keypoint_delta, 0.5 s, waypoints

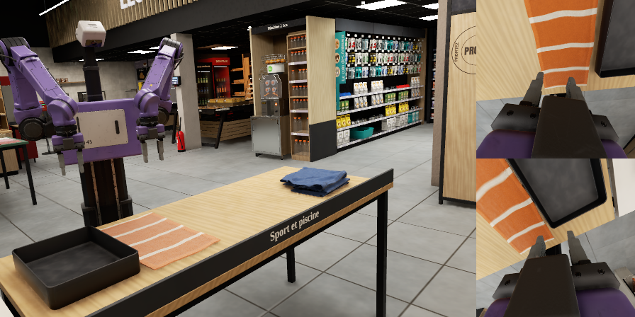R -583 256 1227, -1 100 0, -90 0 -44, 46. L -334 255 1353, 0 100 0, -89 0 -45, 47. Base. Camera 1361, -1 20 98, 100 7 0

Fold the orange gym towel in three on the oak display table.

R499500500501500501501500501 L500500500 B500500634
